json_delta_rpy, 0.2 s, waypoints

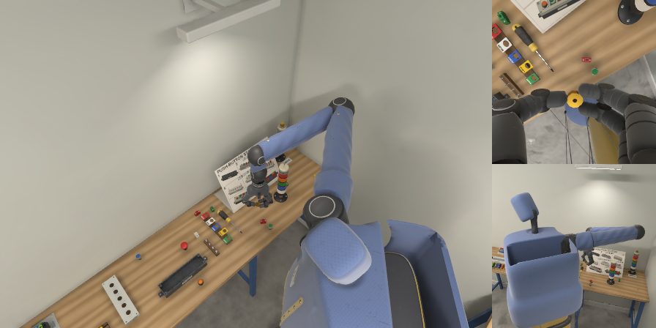R 352 -548 1050, 1 1 -100, -96 -29 -1, 15, tips 0 -21 159, 15 15 160, -15 17 160. Base. Camera 220 346 2386, 14 -65 -75, -98 -19 -1

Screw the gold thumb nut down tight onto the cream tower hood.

{"arm": {"position": {"x": -18.5, "y": -42.0, "z": 28.5}, "rotation": {"roll": -0.4, "pitch": 0.0, "yaw": 0.0}, "grip": 0.08, "thumb": {"thumb_x": 0.0, "thumb_y": 1.5, "thumb_z": -0.8}, "index": {"index_x": 0.0, "index_y": -1.1, "index_z": 0.1}, "middle": {"middle_x": 0.0, "middle_y": -2.1, "middle_z": -1.0}}, "base": {"forward": -0.1, "left": 0.0, "turn_left": 0.0}}
